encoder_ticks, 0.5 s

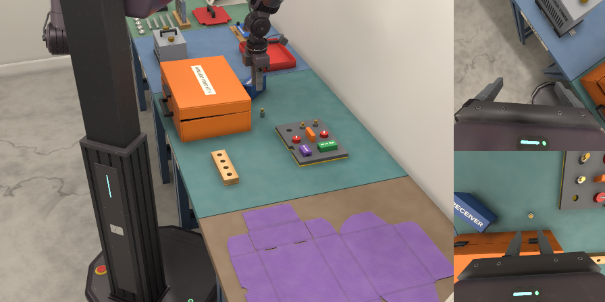R joints 76 59 -124 110 -48 -21 3, 329 -269 926, -1 0 -100, -74 -68 0, 32. L joints -22 -9 38 119 -63 -68 26, 338 336 970, 34 0 -94, 0 -100 0, 110. Torso joints 943. Base. Camera -1229 -908 1817, 74 36 -57, 42 -91 -3
2913,2715,641,3295,1503,1814,2078,32,1797,1949,2482,3398,1333,1269,2346,110,943,0,0,2048

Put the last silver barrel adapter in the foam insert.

2816,2655,631,3142,1615,1843,2000,32,1796,1948,2482,3399,1334,1270,2346,110,943,0,0,2048
